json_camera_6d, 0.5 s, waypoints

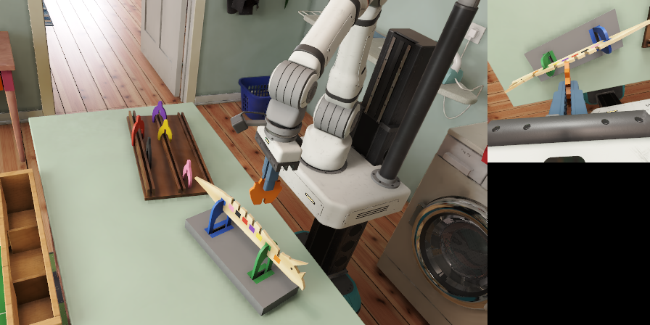R 50 41 851, -16 80 58, -33 -60 73, 6. Camera 770, 16 -80 -58
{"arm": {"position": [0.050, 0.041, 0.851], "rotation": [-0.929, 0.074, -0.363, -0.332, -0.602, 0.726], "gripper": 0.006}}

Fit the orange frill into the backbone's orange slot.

{"arm": {"position": [0.089, 0.103, 0.806], "rotation": [-0.777, 0.255, -0.575, -0.607, -0.544, 0.579], "gripper": 0.000}}
